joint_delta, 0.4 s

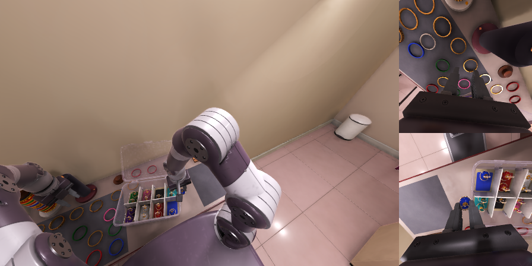R joints -26 1 33 122 -3 24 35, 297 -78 976, 0 -3 -100, 10 99 -3, 19. L joints 26 31 19 83 0 47 -161, 465 383 989, -1 0 -100, 71 -71 0, 30. Torso joints 738. Base. Camera 16 -35 1618, 64 -32 -70, -44 -90 0

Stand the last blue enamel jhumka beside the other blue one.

R404546486441528528677481 L500500500500500500500500 B500500500
